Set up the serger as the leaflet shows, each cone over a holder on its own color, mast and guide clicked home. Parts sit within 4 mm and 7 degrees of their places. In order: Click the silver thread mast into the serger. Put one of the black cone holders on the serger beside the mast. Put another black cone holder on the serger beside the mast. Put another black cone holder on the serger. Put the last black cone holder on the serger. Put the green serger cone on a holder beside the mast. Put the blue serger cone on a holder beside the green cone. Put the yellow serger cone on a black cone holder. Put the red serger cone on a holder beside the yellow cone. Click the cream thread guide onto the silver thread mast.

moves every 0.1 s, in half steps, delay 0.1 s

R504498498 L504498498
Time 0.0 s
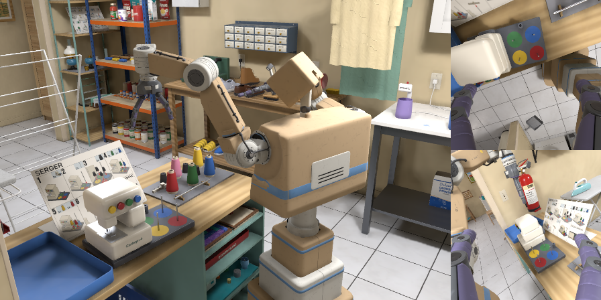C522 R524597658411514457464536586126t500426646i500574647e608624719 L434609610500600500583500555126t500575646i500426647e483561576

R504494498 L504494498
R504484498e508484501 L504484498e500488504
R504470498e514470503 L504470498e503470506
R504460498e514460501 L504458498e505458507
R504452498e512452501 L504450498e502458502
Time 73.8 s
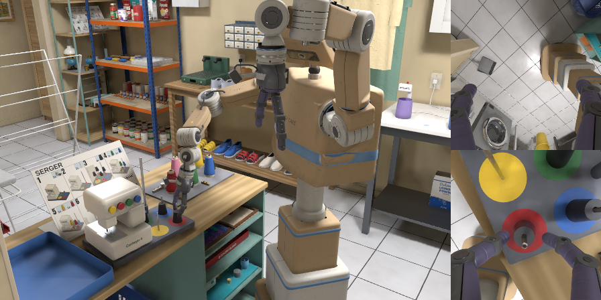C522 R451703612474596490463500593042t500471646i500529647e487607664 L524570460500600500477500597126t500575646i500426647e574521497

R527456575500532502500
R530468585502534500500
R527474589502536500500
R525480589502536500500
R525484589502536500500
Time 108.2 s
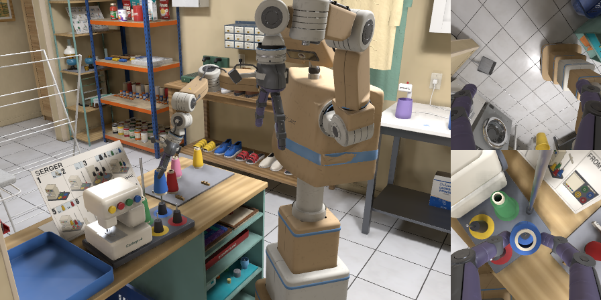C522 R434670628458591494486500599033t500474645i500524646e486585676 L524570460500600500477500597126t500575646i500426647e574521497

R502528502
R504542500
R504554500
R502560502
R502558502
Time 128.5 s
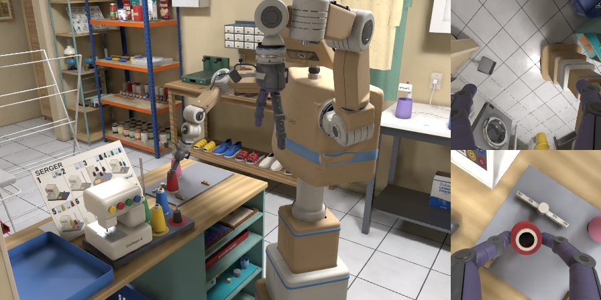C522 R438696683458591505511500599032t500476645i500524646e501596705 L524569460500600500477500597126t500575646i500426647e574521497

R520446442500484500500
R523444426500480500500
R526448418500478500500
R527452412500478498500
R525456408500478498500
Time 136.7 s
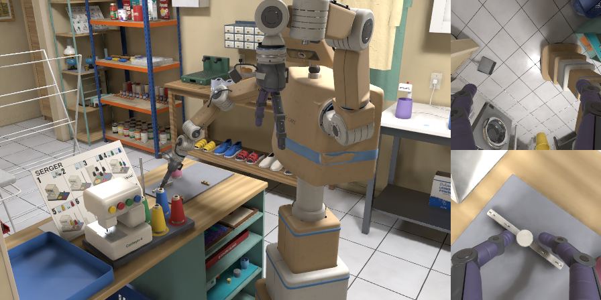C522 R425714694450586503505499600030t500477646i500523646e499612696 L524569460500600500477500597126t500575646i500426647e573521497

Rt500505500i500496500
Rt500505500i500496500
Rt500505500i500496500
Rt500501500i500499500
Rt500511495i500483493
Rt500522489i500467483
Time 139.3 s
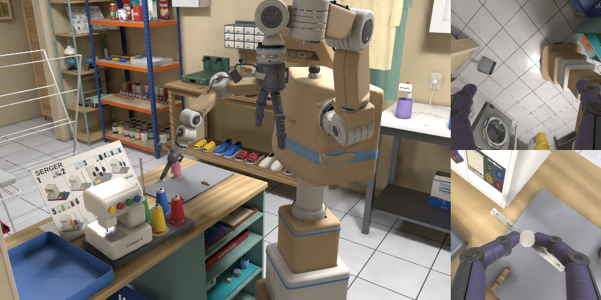C522 R428695677450587502505500600015t500486645i500517645e498598701 L524569460500600500477500597126t500575646i500426647e573521497

R516424419500502498500
R516424419
R516424417500502500500
R518426417
R516424417500504498500
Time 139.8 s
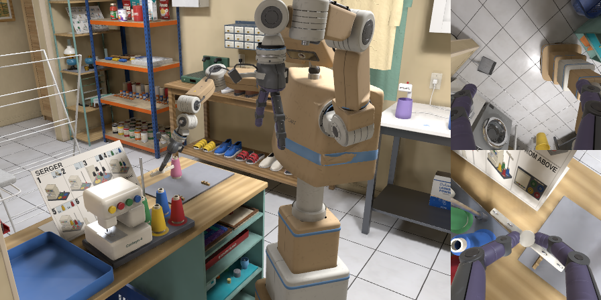C522 R432674655450586503506500600015t500486645i500517645e493587694 L524569460500600500477500597126t500575646i500426647e574521496

R510424419
R498422421502504500500
R483420428502504500500e484448418
R468426443e492444423
R458436462500502500500e498456438
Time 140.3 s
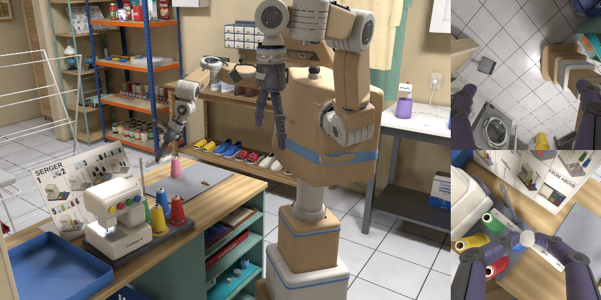C522 R432654633450586505509500600015t500486645i500517645e487575675 L524570460500600500477500597126t500575646i500426647e574521497

R462454478500504500500
R473470489
R486486497
R498494502500500502500
hold
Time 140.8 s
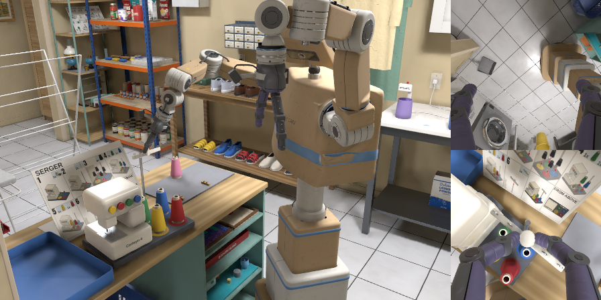C522 R423643626451587506511499599015t500486645i500517645e487568665 L524570460500600500477500597126t500575646i500426647e574521497

hold
hold
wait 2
R502500504
hold
hold
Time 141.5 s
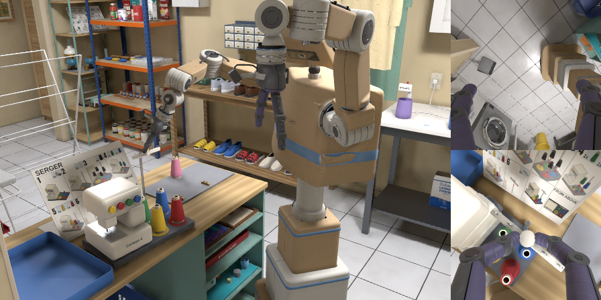C522 R423643627450586506511499599015t500486645i500517645e487569665 L524570460500600500477500597126t500575646i500426647e574521497

hold
R492498503
R479498506
R473500505
R478502504
R487504505
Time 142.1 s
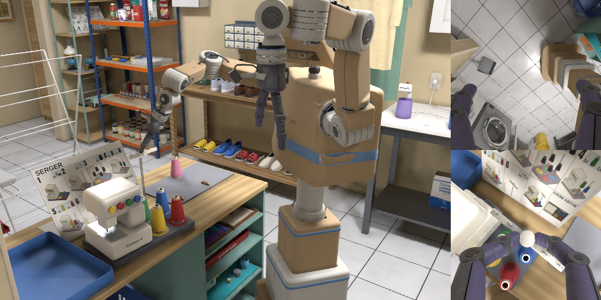C522 R419644627450587506511499599015t500486645i500517645e486570663 L524570460500600500477500597126t500575646i500426647e574521497

R496506504
hold
hold
hold
R502504502
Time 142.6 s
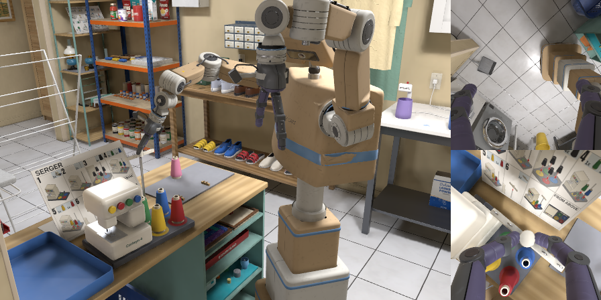C522 R417645628450586506511499599015t500486645i500517645e486571662 L524570460500600500477500597126t500575646i500426647e574521497

R502510500
R504510500
R504508502
hold
hold
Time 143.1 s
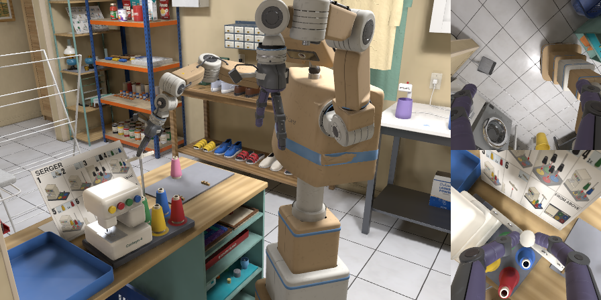C522 R417648628450586506511499599015t500486645i500517645e486572662 L524570460500600500477500597126t500575646i500426647e574521497

hold
hold
hold
hold
hold
R504496500
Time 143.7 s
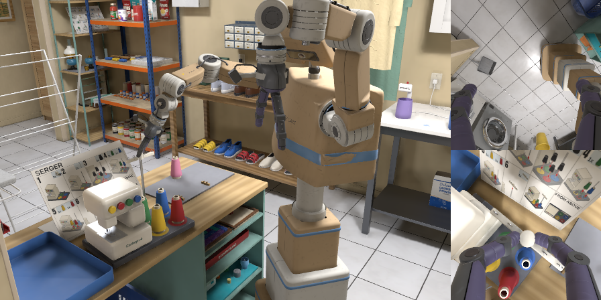C522 R416648628450586506511499599015t500486645i500517645e486572662 L524570460500600500477500597126t500575646i500426647e574521497

Rt500528485i500458473
hold
hold
R504508500
R504518500
R504518502
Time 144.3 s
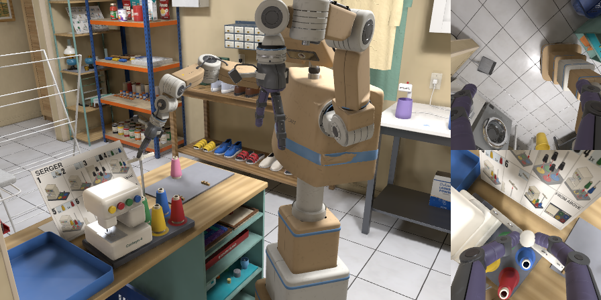C522 R417649628450586506511499599015t500486645i500517645e486573662 L524569460500600500477500597126t500575646i500426647e574521497

R502514502
R502512502
R504512502
R504512502
hold
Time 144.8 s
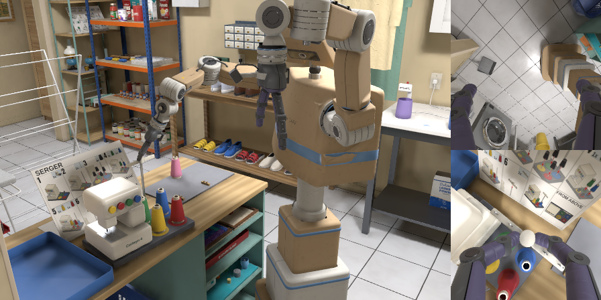C522 R417652628449586506511499599015t500486645i500517645e485575662 L524569460500600500477500597126t500575646i500426647e574521497

hold
R504506502
R504500502
R502494500
R502490500
R504490500
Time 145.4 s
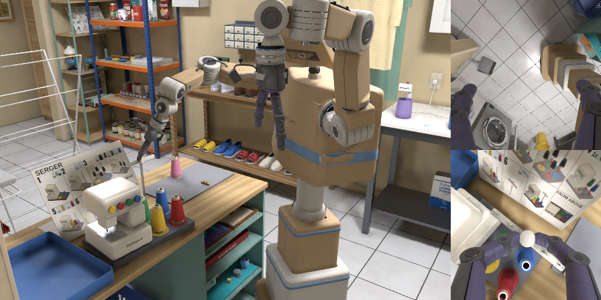C522 R416651628450586507511499599015t500486645i500517645e485574662 L524570460500600500477500597126t500575646i500426647e573521496

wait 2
R504494500
R504496500t500522489i500467481
Rt500508497i500487496
Rt500499500i500501500
Rt500497500i500503500
Rt500495500i500504500
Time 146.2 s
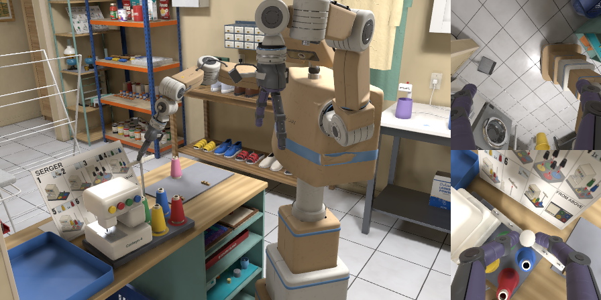C522 R417651628450586506511499599019t500484646i500519646e485574662 L524569460500600500477500597126t500575646i500426647e574521497

Rt500490500i500507500
Ri500508500
Ri500504500
Rt500494500i500505500
R504484502t500488500i500511500
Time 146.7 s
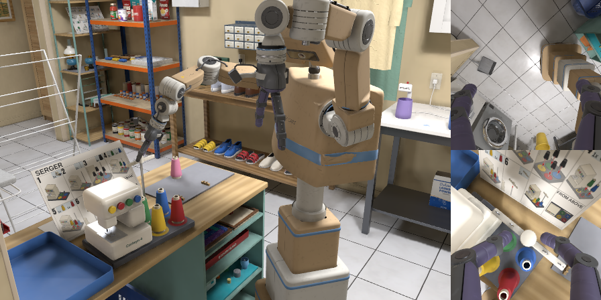C522 R417651627450586506511499599037t500474646i500527646e485574662 L524570460500600500477500597126t500575646i500426647e574521497

R506468503
R514450501t500493500
R524438500
R534442499
R540454498e512464505
